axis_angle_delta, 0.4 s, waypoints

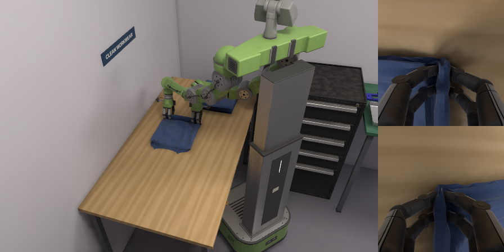R 445 170 21, -15 17 -97, -65 72 22, 4, tips 18 -11 145, 18 9 144, -18 10 144, -18 -10 143. L 592 305 18, -12 14 -98, 66 -73 -18, 4, tips 19 11 145, 18 -8 143, -18 -9 144, -18 10 143. Base. Camera -988 989 1344, 68 -36 -63, -50 -87 -4

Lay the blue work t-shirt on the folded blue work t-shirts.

right position: 0.7 -1.1 15.2; rotation: -0.43 -0.90 0.00 17.0; gripper: 0.0; thumb: 0.0 1.8 -0.9; index: 0.0 -2.5 -1.3; middle: 0.0 -2.6 -1.4; ring: 0.0 2.4 -1.3
left position: 0.6 -0.9 15.3; rotation: -0.54 -0.84 -0.02 19.3; gripper: 0.0; thumb: 0.0 -1.7 -0.9; index: 0.0 2.4 -1.3; middle: 0.0 2.6 -1.4; ring: 0.0 -2.6 -1.3
base: 0.0 0.0 0.0
